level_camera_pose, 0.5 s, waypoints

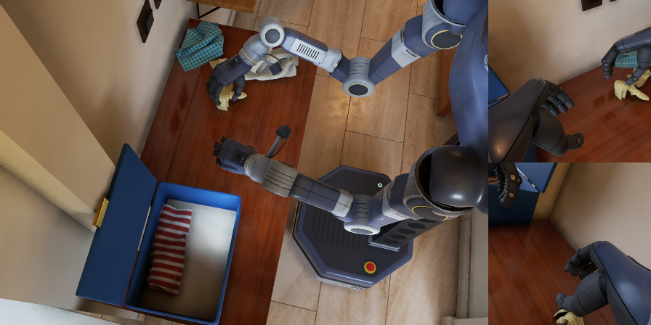R -30 1109 648, -12 96 -26, -91 -21 -36, 37, tips 15 21 125, 21 73 125, 4 73 126, -12 74 122, -27 76 110. L 4 1066 469, 3 90 44, 93 14 -34, 44, tips 14 -18 125, 21 -76 125, 4 -76 125, -13 -77 121, -27 -79 110. Base. Camera 1233, 2 93 37, 100 -2 0
R492777412488596474409479464037t500500500i500500500m500500500r500500500l500500500 L501766367503590544593514466044t500500500i500500500m500500500r500500500l500500500 B500500500

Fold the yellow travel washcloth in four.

R491791419476590464433458439038 L510770366503580561592521468044
